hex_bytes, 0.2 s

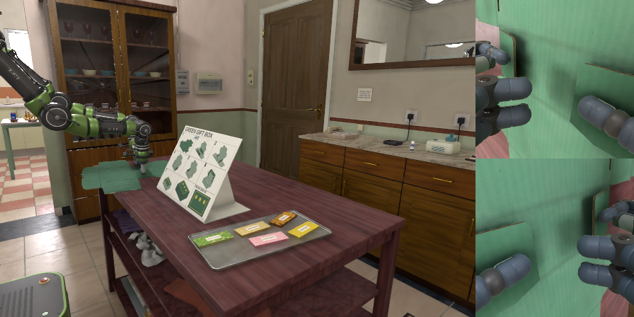R -487 393 1429, -33 70 64, -32 -72 62, 34, tips 0 -26 130, 12 24 131, -12 24 131. L -525 394 1503, 32 70 -64, -32 71 62, 34, tips 0 26 129, 12 -25 130, -12 -25 130. Base. Camera 431, 0 24 97, 100 -1 0

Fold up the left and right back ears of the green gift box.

7FF7EF75C9B380C80ABB98008008008008008008008008007FF80875763C8077FDBC38007E97F9800800800800800800800800800
